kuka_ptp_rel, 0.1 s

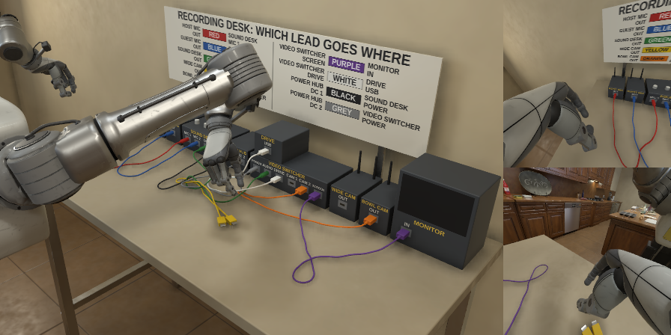R joints 103 44 -113 84 -65 105 38, 543 -239 998, 14 -41 -90, -94 -33 1, 17, tips 15 27 134, 17 73 135, 6 48 80, -11 43 72. L joints 109 118 -105 124 -105 53 -97, 495 439 1092, 27 -32 -91, -77 -64 0, 7, tips 17 -34 122, 18 -68 123, 7 -47 80, -11 -43 71. Torso joints 700. Base. Camera -236 -1012 1609, 65 61 -45, 68 -73 0

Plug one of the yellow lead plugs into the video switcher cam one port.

R: PTP_REL {A1 -1.30, A2 -1.41, A3 0.18, A4 -3.47, A5 3.40, A6 0.12, A7 4.13}
R: GRIP(16.7)
L: GRIP(6.7)
